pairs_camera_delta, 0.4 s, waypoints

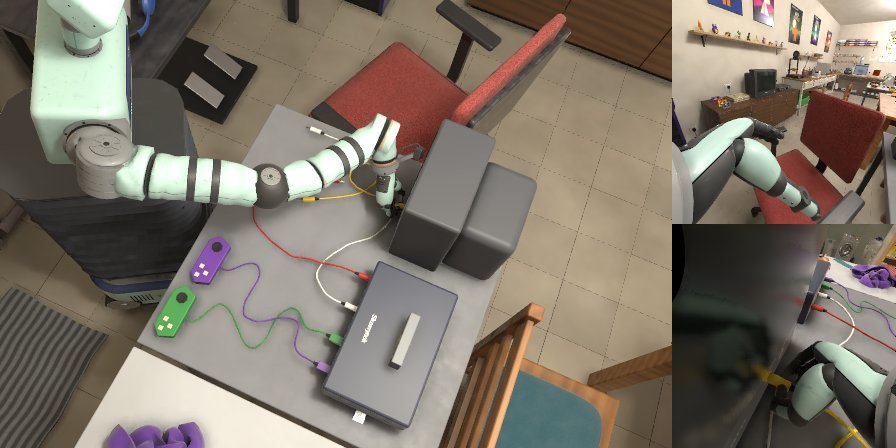R 152 -43 1409, 48 35 80, -42 90 -14, 1, tips 13 30 90, 15 48 91, 6 38 52. L -120 -594 1406, 41 83 38, -82 52 -23, 81, tips 13 10 103, 18 -89 104, 3 -89 105. Base. Camera 1305, 5 -39 -92

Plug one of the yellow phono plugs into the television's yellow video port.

R: position x=+0 y=+1 z=+1 rotation rx=+0.0 ry=-0.1 rz=+0.0 grip=+3 thumb thumb_x=+0 thumb_y=-2 thumb_z=+0 index index_x=+0 index_y=+2 index_z=+0 middle middle_x=+0 middle_y=+0 middle_z=+0 | L: position x=+1 y=+1 z=+0 rotation rx=+0.1 ry=-0.1 rz=+0.0 | base forward=+0 left=+0 turn_left=+0.0
